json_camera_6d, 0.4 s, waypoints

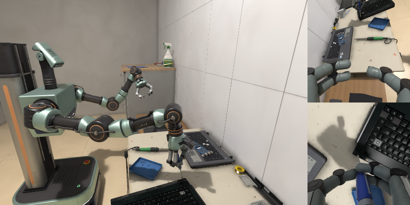R 112 265 691, 15 95 29, -64 31 -70, 2, tips 0 -11 129, 12 3 130, -12 12 131. L -51 -47 1147, 38 83 -42, -92 40 -4, 26, tips 0 22 130, 12 -21 131, -12 -21 131. Camera 575, -1 -95 -30
{"right": {"position": [0.112, 0.265, 0.691], "rotation": [0.750, 0.081, -0.656, -0.644, 0.311, -0.699], "gripper": 0.002, "thumb": [0.000, -0.011, 0.129], "index": [0.012, 0.003, 0.130], "middle": [-0.012, 0.012, 0.131]}, "left": {"position": [-0.051, -0.047, 1.147], "rotation": [-0.134, -0.401, -0.906, -0.917, 0.397, -0.040], "gripper": 0.026, "thumb": [0.000, 0.022, 0.130], "index": [0.012, -0.021, 0.131], "middle": [-0.012, -0.021, 0.131]}}

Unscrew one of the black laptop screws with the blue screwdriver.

{"right": {"position": [0.115, 0.271, 0.693], "rotation": [0.756, 0.076, -0.650, -0.639, 0.305, -0.706], "gripper": 0.000, "thumb": [0.000, 0.002, 0.122], "index": [0.012, 0.004, 0.133], "middle": [-0.012, -0.011, 0.109]}, "left": {"position": [-0.051, -0.047, 1.147], "rotation": [-0.133, -0.400, -0.907, -0.917, 0.396, -0.040], "gripper": 0.027, "thumb": [0.000, 0.022, 0.130], "index": [0.012, -0.021, 0.131], "middle": [-0.012, -0.021, 0.131]}}
